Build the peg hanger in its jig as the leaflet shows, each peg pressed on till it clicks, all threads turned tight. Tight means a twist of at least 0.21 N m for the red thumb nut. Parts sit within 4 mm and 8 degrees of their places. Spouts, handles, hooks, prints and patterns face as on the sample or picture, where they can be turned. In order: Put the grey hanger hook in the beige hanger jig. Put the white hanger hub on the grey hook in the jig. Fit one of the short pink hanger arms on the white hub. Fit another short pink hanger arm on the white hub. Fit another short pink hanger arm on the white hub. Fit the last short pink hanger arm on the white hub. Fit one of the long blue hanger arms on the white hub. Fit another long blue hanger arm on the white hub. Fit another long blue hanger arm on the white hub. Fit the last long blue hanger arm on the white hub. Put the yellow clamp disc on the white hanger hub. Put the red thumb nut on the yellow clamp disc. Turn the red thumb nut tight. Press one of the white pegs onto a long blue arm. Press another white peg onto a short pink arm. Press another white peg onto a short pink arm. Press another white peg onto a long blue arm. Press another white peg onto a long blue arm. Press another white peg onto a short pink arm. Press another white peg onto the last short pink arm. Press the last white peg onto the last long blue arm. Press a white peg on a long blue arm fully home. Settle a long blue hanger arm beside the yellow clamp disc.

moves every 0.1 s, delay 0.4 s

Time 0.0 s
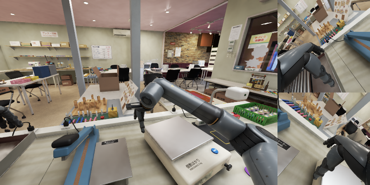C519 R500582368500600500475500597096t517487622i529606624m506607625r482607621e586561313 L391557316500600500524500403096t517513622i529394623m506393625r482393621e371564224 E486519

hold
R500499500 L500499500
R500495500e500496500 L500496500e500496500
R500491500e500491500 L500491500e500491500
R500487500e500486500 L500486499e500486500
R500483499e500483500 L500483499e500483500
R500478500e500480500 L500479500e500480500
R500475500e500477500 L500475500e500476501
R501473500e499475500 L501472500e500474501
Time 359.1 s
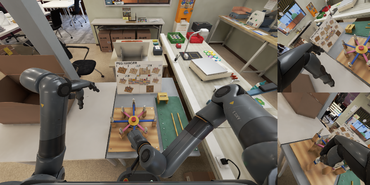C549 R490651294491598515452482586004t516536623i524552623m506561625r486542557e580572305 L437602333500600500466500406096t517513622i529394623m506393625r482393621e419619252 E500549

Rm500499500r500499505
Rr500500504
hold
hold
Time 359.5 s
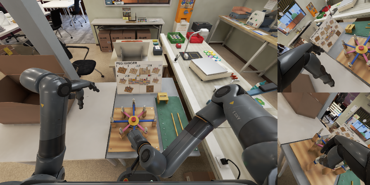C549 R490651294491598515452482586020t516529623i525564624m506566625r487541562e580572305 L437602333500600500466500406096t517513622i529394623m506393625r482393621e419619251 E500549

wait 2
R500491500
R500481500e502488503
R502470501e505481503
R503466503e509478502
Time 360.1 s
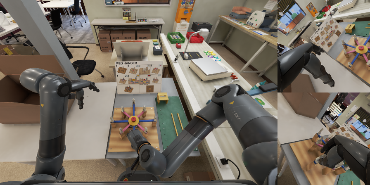C549 R490651294491598515452482586020t516528624i525565625m506565624r487540566e580572305 L437602333500600500466500406096t517513622i529394623m506393625r482393621e419619251 E500549

R504475504e509481501
R506489504499501499500e508489499
R506496505e508493498
R506497505e508493498
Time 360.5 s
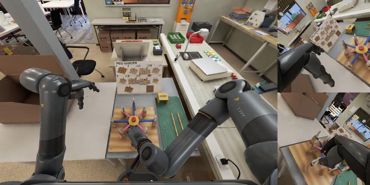C549 R491642294490598515452482586020t516528624i525565625m506565624r487540566e581567306 L437602333500600500466500406096t517513622i529394623m506393625r482393621e419619251 E500549

R506497505
R506497504
R506497504499500500500
R506497504
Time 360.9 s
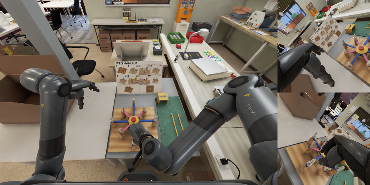C549 R493637297492599514453483587020t516528624i525565625m506565624r487540566e585561306 L437602333500600500466500406096t517513622i529394623m506393625r482393621e419619251 E500549

R506497505
R506497505
R498496500499498502500e488476508
R491496494498497503500e456445523
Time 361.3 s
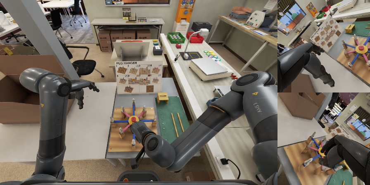C549 R496635298492599514453484587020t516528624i525565625m506565624r487540566e588558305 L437602333500600500466500406096t517513622i529394623m506393625r482393621e419619252 E500549

R497497499498498501500e432417522
R516498514500502497500e434412505
R533497528500504495500e490444489
R543497533498502496500e556485476
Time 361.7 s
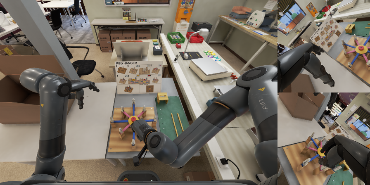C549 R496634299489599512451484586020t516528624i525565625m506565624r487540566e588553305 L436602333500600500466500406096t517513622i529394623m506393625r482393621e419619252 E500549

R550498536496501498500e585505464
R554500538495500498500e577506456
R551499539495500497500e559502455
R547498539496500497500e543499458
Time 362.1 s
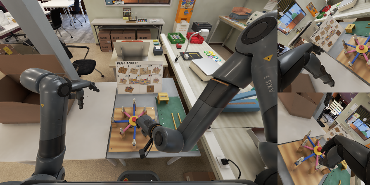C549 R505633306493599512452487587020t516528624i525565625m506565624r487540566e572523308 L437602333500600500466500406096t517513622i529394623m506393625r482393621e421619252 E500549

R544498536496500497500e529499466
R542498533497500498500e518498475
R536499529497500499500e512500483 L501499500
R530500523498500499500e510504487
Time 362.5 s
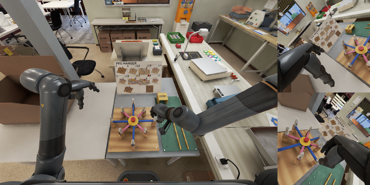C549 R523633320497600506452493587020t516528624i525565625m506565624r487540566e600524291 L436602333500600500466500406096t517513622i529394623m506393625r482393621e418619251 E500549

R521499517e508505490 L500500500
R514499512e506504493
R509499507e503504496
R507499505e502503497
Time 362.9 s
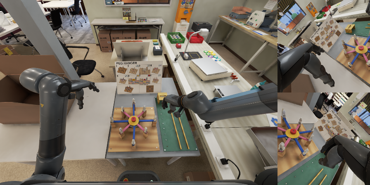C549 R541633334500600500452500588020t516528624i525565625m506565624r487540566e611524280 L436602333500600500466500406096t517513622i529394623m506393625r482393621e419619252 E500549

Re502503498
hold
R500500500
hold
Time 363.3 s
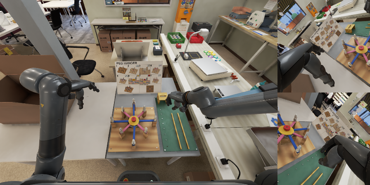C549 R549632340500600500452500588020t516528624i525565625m506565624r487540566e614525276 L437602333500600500466500406096t517513622i529394623m506393625r482393621e420619251 E500549

hold
hold
R498491499e501496496
R494483497e501493493
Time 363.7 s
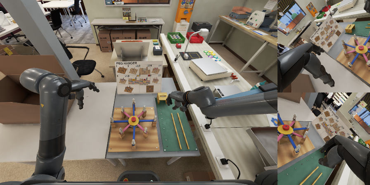C549 R550632341500600500452500588020t516528624i525565625m506565624r487540566e614526276 L436602333500600500466500406096t517513622i529394623m506393625r482393621e419619251 E500549

R481485492500497500500e500497498
R466495485500491500500e498506507
R455507480500482499500e496515517
R448515478499473499500e488518528
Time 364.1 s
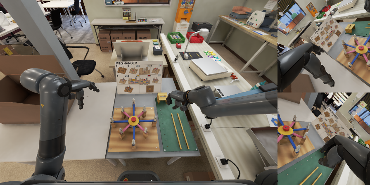C549 R549630340500600500452500588020t516528624i525565625m506565624r487540566e614526275 L436602333500600500466500406096t517513622i529394623m506393625r482393621e419619251 E500549

R445521477499468500500e478517537
R444524477500467501500e471515541
R444527476500467501500e465515542
R446529476500467501500
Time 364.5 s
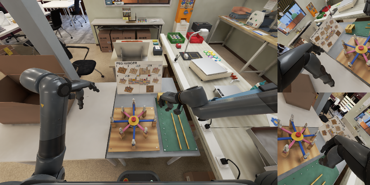C549 R534629334501600500436501577020t516528624i525565625m506565624r487540566e614528278 L437602333500600500466500406096t517513622i529394623m506393625r482393621e419619252 E500549

R451530478500469501500
R457530482500473500500
R468529486500481500500
R478526490500489501500
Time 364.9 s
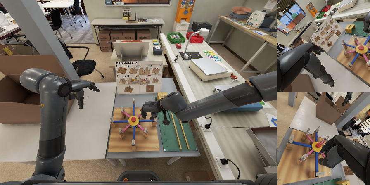C549 R510640323501600500407501537020t516529624i525565625m506565624r487540566e601534295 L436602333500600500466500406096t517513622i529394623m506393625r482393621e419619251 E500549

R488522494
R496517497500499500500
R500511500
R500508501
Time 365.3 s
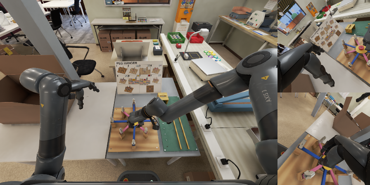C549 R494653316501600500400501504020t516529624i525565625m506565624r487540566e583542308 L437602333500600500466500406096t517513622i529394623m506393625r482393621e420619251 E500549

hold
hold
hold
hold
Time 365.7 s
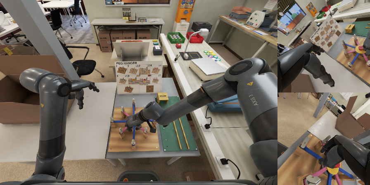C549 R491659315501600500400501501020t516529624i525565625m506565624r487540566e580550309 L436602333500600500466500406096t517513622i529394623m506393625r482393621e419619251 E500549

hold
R501502499500500501500
R501504499
R501508500
R500510500
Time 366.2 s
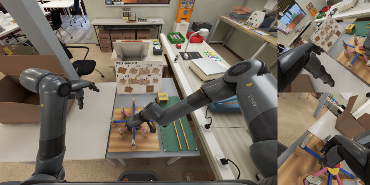C549 R491660315501600500400501502020t516529624i525565625m506565624r487540566e580551309 L436602333500600500466500406096t517513622i529394623m506393625r482393621e419619251 E500549

R500510500
R500507500
hold
hold
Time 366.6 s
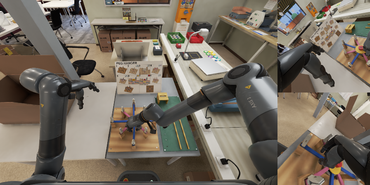C549 R491662315500600500400500502020t516529624i525565625m506565624r487540566e581553309 L436602333500600500466500406096t517513622i529394623m506393625r482393621e419619251 E500549

Rt500503500i500497500m500497500
Rt500506500i499495500m500495500
Ri499494500
Rt500505500i499494500m500495500
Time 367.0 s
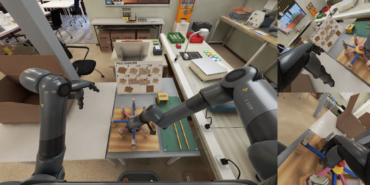C549 R491665315500600500400500501020t516529624i525565625m506565624r487540566e581556308 L437602333500600500466500406096t517513622i529394623m506393625r482393621e419619251 E500549

Rt500505500i499494500m500495500
R500500500t501500500i500499500m500495500
Rt501510497i500494498m500497498r500500499
Rt503520492i499490495m500493495r500500497
